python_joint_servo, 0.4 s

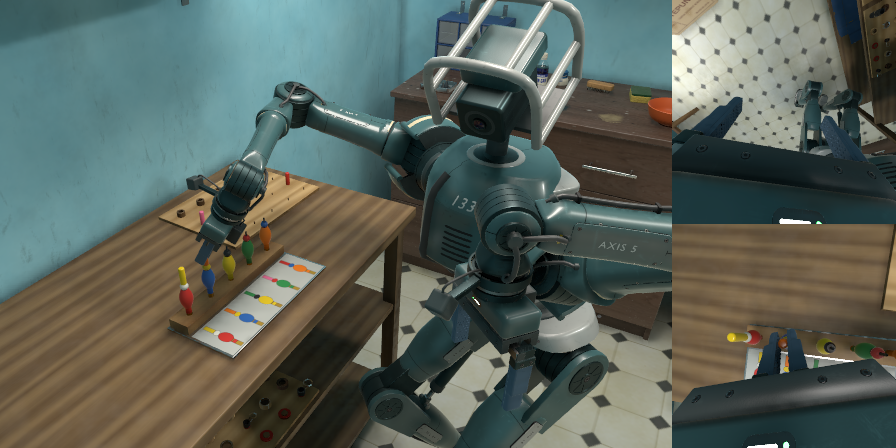R joints 111 36 -108 100 -104 85 96, 548 -200 133, 43 -26 -86, -53 -85 0, 11. L joints 25 126 1 117 133 -98 23, 270 379 281, 0 0 -100, 0 -100 0, 110. Torso joints 244. Base. Camera 611 828 822, -27 -80 -53, -94 33 -2
right.servo_j([1.936, 0.629, -1.878, 1.753, -1.824, 1.477, 1.676])
right.gripper.move(0.011)
left.servo_j([0.430, 2.207, 0.018, 2.047, 2.323, -1.705, 0.394])
left.gripper.move(0.110)
torso.move(0.244)
base.move(0.000, 0.000, 0.000)

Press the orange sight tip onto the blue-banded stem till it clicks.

right.servo_j([1.929, 0.629, -1.881, 1.756, -1.831, 1.472, 1.681])
right.gripper.move(0.000)
left.servo_j([0.430, 2.206, 0.018, 2.048, 2.322, -1.705, 0.394])
